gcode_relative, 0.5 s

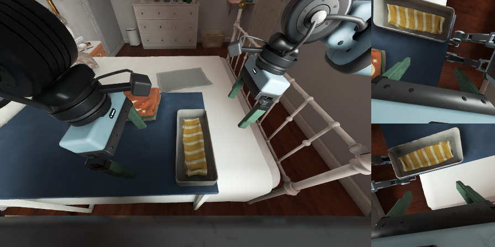R 468 -149 983, -1 23 -97, 100 0 -1, 110. L 345 113 983, 2 -22 -97, -100 -2 -2, 110. Base. Head 0 52. Camera 212 0 1231, 62 0 -78, 0 -100 0

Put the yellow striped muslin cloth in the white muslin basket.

T1 G91 G1 X-70.5 Y-37.0 Z9.0 A3.8 B-0.8 C-0.2 S110.0
T2 G91 G1 X9.1 Y65.5 Z9.7 A-4.1 B0.9 C-0.3 S110.0
